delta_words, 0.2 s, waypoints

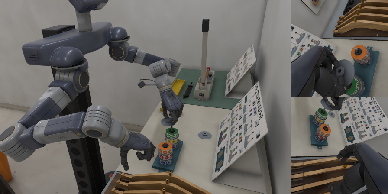R -55 515 563, 0 100 0, 83 0 55, 65, tips 15 7 125, 24 87 125, 6 87 125, -10 40 66, -21 39 60. L 77 539 823, 0 100 1, -45 -1 89, 10, tips 17 -29 106, 18 -63 107, 6 -44 67, -10 -42 59, -22 -41 53. Base. Camera 697, -2 45 89, 100 5 0

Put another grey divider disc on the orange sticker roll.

R right 0t500500500i500500500m500500500r500500500l500500500 L left 14 down 11 near 44 tipaway 0 close 10t500497499i501504498m500500500r500500499l501500499 B500500500
